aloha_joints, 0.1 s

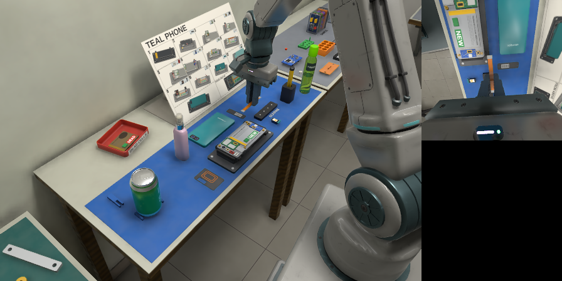R joints 31 30 -7 107 5 43 -126, 452 -295 813, 0 0 -100, 100 -9 0, 8. Torso joints 404. Base. Camera 120 431 1359, 41 -62 -67, -84 -55 0
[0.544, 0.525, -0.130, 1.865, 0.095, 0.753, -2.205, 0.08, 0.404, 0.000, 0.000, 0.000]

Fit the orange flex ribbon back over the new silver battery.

[0.455, 0.442, -0.149, 2.022, 0.101, 0.686, -2.148, 0.00, 0.404, 0.000, 0.000, 0.000]
